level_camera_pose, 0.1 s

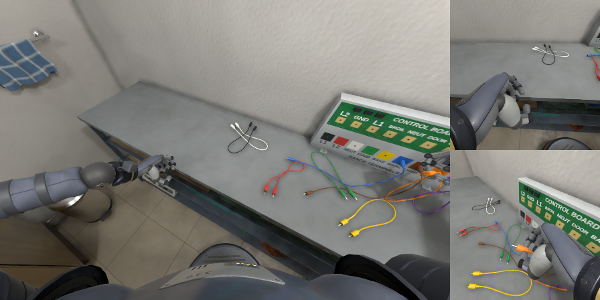R 593 393 219, -54 84 -6, -11 0 99, 2, tips 18 35 106, 18 57 108, 7 46 62, -10 43 56, -22 42 51. L -194 504 280, 57 82 -8, -14 0 -99, 13, tips 17 -27 107, 17 -67 107, 7 -44 74, -10 -40 66, -22 -39 60. Base. Head -2 52. Camera 595, 0 79 62, 100 0 0
R648598305446584494489500599002t500500500i500500500m500500500r500500500l500500500 L451626320557582492486500401013t500500500i500500500m500500500r500500500l500500500 B500500500 E500500

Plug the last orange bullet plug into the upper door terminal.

R649598306446584495491500600000t501514492i503485491 Li501500500l500500499
